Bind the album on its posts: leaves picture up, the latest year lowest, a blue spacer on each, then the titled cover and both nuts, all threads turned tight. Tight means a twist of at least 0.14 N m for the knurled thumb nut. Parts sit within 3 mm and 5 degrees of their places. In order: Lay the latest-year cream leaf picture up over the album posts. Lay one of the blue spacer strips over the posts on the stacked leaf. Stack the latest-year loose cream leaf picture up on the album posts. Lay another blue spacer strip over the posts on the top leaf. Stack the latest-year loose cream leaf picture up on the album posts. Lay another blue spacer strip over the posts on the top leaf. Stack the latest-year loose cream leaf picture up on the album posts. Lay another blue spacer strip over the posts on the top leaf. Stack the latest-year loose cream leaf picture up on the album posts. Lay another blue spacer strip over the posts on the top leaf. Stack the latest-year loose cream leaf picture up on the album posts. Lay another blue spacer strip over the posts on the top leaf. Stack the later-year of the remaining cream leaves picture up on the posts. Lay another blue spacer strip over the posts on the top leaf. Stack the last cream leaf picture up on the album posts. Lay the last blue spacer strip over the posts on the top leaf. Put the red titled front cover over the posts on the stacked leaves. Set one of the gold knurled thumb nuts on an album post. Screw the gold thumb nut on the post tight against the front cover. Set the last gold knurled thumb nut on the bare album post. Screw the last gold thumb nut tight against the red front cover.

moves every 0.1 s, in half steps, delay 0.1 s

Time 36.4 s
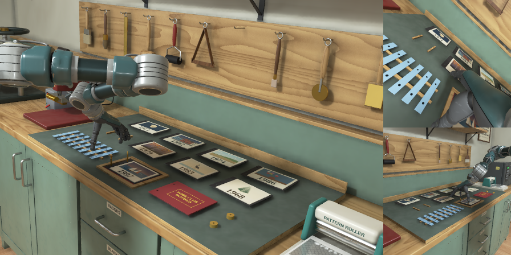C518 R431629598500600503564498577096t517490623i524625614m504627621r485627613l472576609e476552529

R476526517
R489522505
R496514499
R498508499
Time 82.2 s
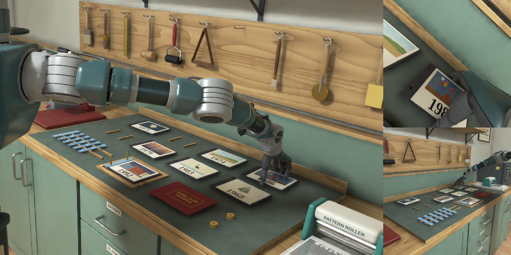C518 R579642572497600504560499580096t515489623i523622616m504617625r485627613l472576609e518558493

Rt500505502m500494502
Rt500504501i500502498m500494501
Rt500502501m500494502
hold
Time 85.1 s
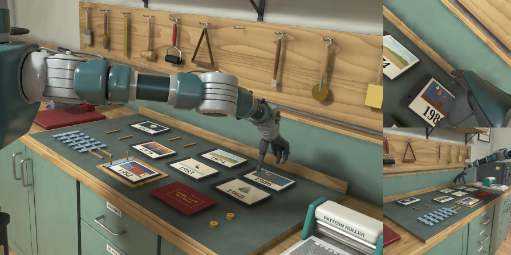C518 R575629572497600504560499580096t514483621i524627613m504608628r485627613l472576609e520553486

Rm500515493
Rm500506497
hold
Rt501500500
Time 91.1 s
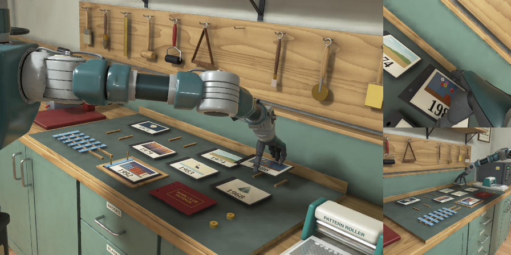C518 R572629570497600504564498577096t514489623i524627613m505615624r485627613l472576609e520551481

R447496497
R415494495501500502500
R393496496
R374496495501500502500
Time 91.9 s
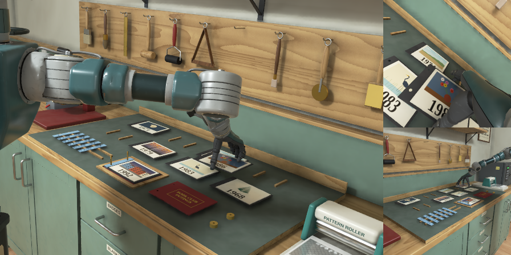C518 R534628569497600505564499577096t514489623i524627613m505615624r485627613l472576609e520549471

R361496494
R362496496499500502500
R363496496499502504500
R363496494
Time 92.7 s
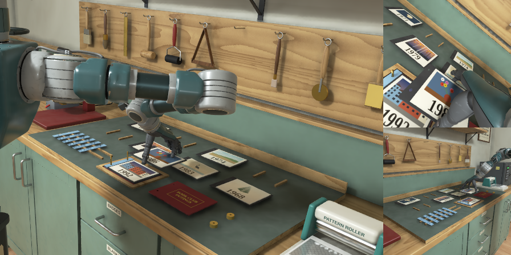C518 R480627568494600505566500575096t514489623i524627613m505615624r485627613l472576609e520552486

R426506496499502502500
R453512497
R474514497
R489512497
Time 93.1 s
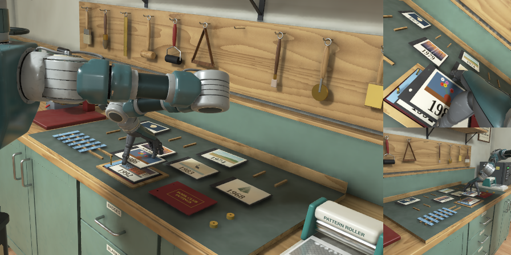C518 R466630568493600505566501575096t514489623i524627613m505615624r485627613l472576609e517555501

R495508497
hold
hold
hold
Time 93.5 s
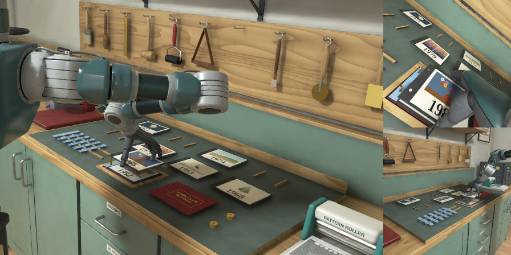C518 R466631568493600505566501575096t514489623i524627613m505615624r485627613l472576609e517556501

hold
hold
R500498500
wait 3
R488502508
R479504514
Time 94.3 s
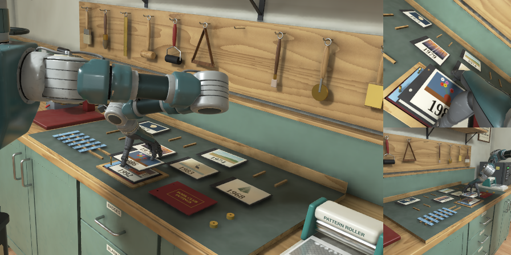C518 R466631568493600505566501575096t514489623i524627613m505615624r485627613l472576609e517555501

R476506517
R479506512
R485506506
R494508502
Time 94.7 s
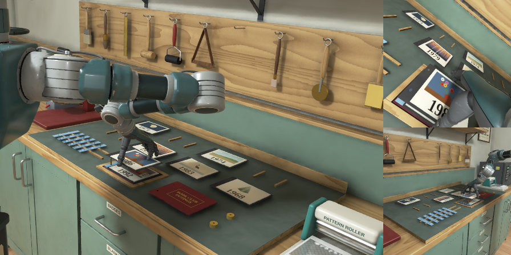C518 R462632571493600505566501575096t514489623i524627613m505615624r485627613l472576609e515557507

R498510499
R497512497
R498518499
R498524499
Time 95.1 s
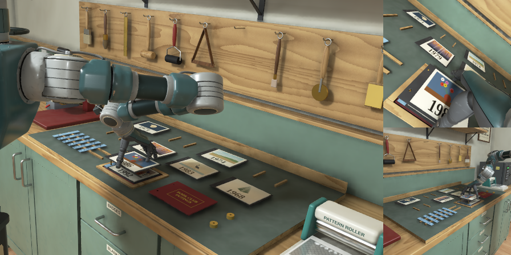C518 R462635572493600505566501575096t514489623i524627613m505615624r485627613l472576609e514559508

R499528498
R499526496e496504507
R498516499
hold
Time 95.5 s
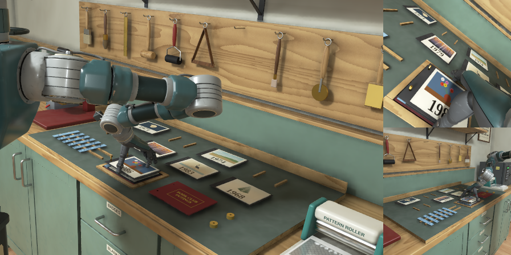C518 R462640572493600505566501575096t514489623i524627613m505615624r485627613l472576609e513560510

Rt503504501
Rt504504501
Rt505504501
Rt502504501
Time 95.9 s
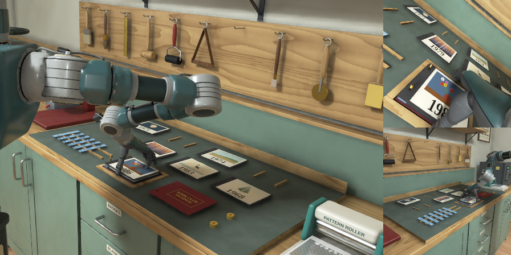C518 R462640572493600505566500575096t516489623i524627613m505616624r485627613l472576609e513560510

Rt502500500m500506498
hold
Rt499500500m500506498
Rt498500500m500505498
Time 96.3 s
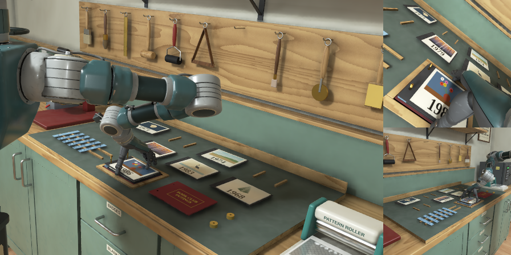C518 R462641572493600505566501575096t518489623i524627613m505620623r485627613l472576609e513560510

Rt498500500
hold
Rt499500500m499501500
Rm499501500
hold
Rm500501500
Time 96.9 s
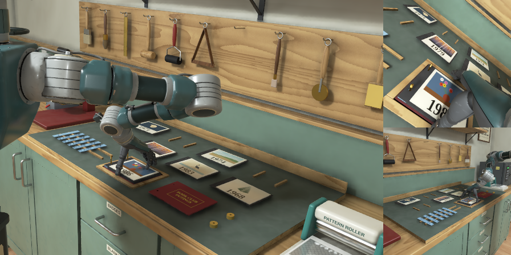C518 R462640572493600505566501575096t516489623i524627613m504627621r485627613l472576609e513560510

Rm500501500
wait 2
R497482497
R495462497
R487440504499500498500
R474434518
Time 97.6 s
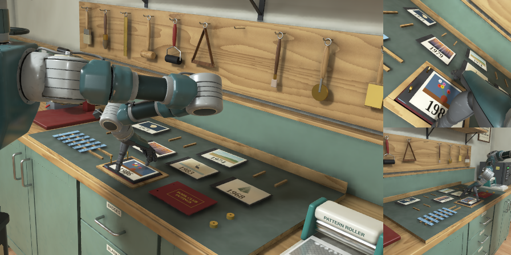C518 R461634572493600505566501575096t516489623i524627613m504627621r485627613l472576609e514558509

R445454547499498496500
R419482571498498494500e443506606
R401498589498498494500e420508625
R396500593500498494500e409508618
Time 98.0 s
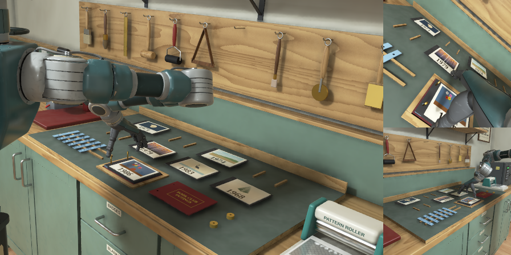C518 R449628582496600504566500575096t516489623i524627613m504627621r485627613l472576609e508558521

R395500591500498494500e401510605
R396502588e396512593
R400500587499498496500
R407502581499498496500
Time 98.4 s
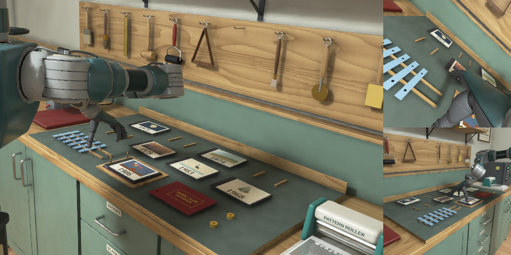C518 R426628604499600502565499576096t516489623i524627613m504627621r485627613l472576609e482560548

R425512563501498496500
R446522545
R471526523501500498500
R488522510
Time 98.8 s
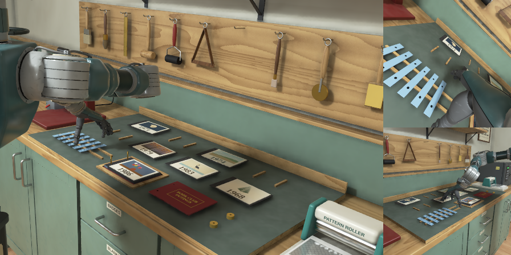C518 R415632614501600502564498577096t516489623i524627613m504627621r485627613l472576609e470563554

R496516501
R498510501
R498504499
hold
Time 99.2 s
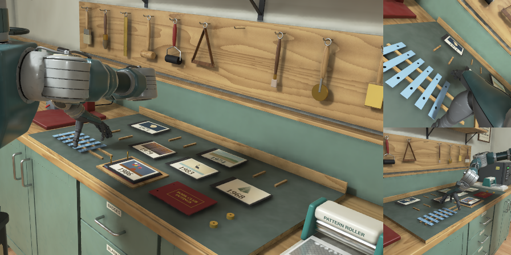C518 R414635615502600502564497577096t516489623i524627613m504627621r485627613l472576609e467565555

hold
hold
R499512504e496500501
R500524508499502502500
R500528506
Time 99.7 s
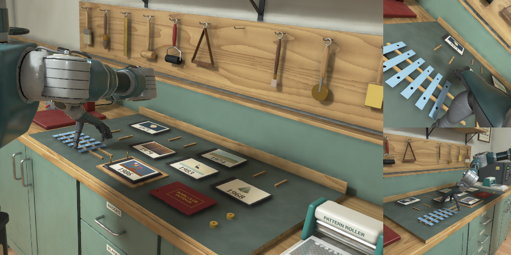C518 R414637616501600502565498576096t516489623i524627613m504627621r485627613l472576609e467566555

R499526502
R499520498
R499516498
hold
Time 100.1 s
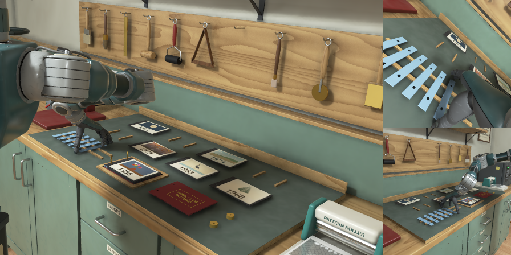C518 R414641616500600501565499576096t516489623i524627613m504627621r485627613l472576609e466568555

hold
hold
R498500499t499495498m500494502
Rt499494498m500494503
Rm500494502
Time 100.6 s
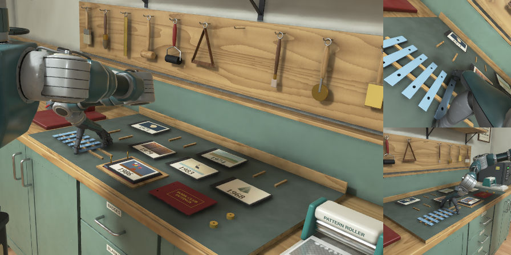C518 R414642616500600501565499576096t515485622i524627613m504622622r485627613l472576609e466569555

Rt500501500m500494502
Rt500504501m500494502
Rt500505502m500494502
Rt501505502m500494502
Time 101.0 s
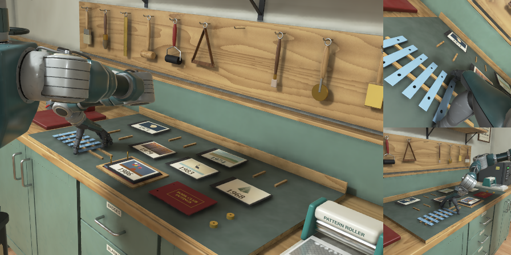C518 R414642616501600501565499576096t515487622i524627613m504615625r485627613l472576609e466569555

Rt501506502m500494502
Rm500494502
Rt500506502
Rt500507502
hold
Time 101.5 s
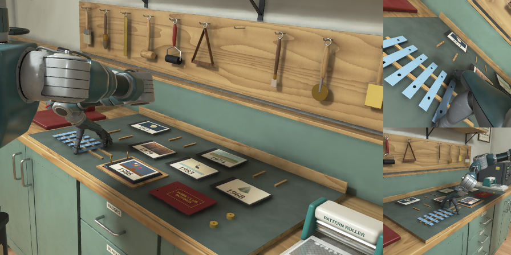C518 R414642616500600501565499576096t516488623i524627613m504614625r485627613l472576609e466568555

Rt499507502
R499502498
R499506498
hold
R498504499
R498492499t501506502
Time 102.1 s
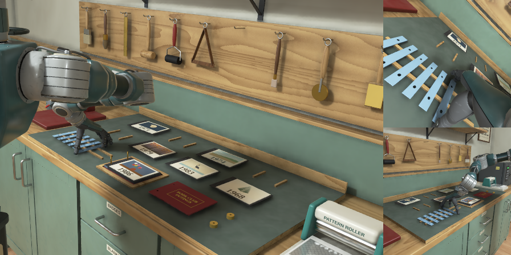C518 R414642616501600502565498576096t515488623i524627613m504614625r485627613l472576609e466569555

R499476498
R501454496e511472503
R504440493t499506501
R509444487t498506501
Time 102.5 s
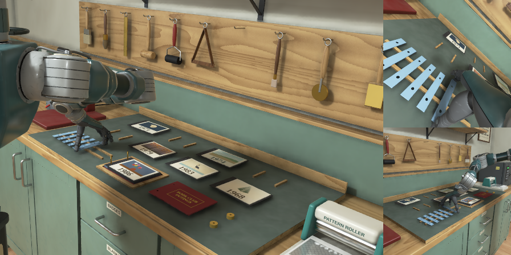C518 R415638616501600501565499576096t517489623i524627613m504614626r485627613l472576609e467566555

R512458484t497505501
R509478489
R503490495
hold
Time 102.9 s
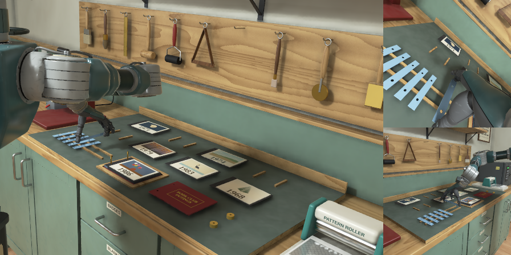C518 R417629614500600501565499576096t514489623i524627613m504614626r485627613l472576609e471562554

hold
R511484487
R527472471
R558476448501500502500e571482463
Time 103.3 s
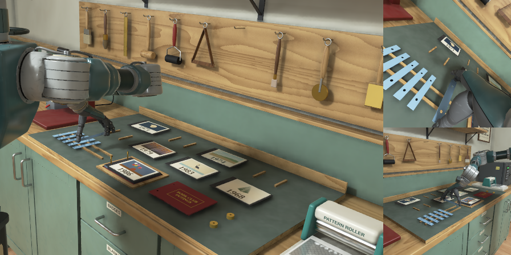C518 R419627612501600501565499576096t514489623i524627613m504614626r485627613l472576609e475560553

R581490427499500504500e592482444
R595496412500498506500
R595498410
R582500422499498504500
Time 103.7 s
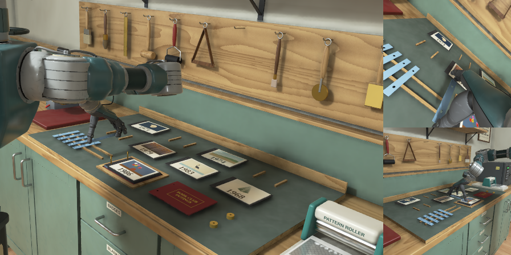C518 R435625598497600502564500577096t514489623i524627613m504614626r485627613l472576609e495557538

R562502441
R541504461499500502500
R524508474
R511508487
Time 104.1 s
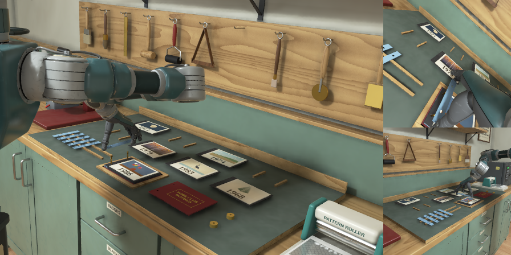C518 R447626587495600502564502577096t514489623i524627613m504614626r485627613l472576609e504557527

R504508493
hold
hold
hold
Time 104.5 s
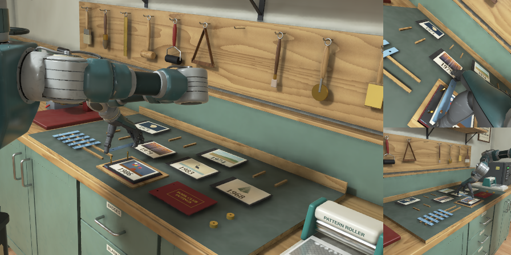C518 R449627586495600502564502577096t514489623i524627613m504614626r485627613l472576609e505558526

R490510503499500498500
R485520506498500499500e485506519
R483526507498500499500e487506518
R488520503
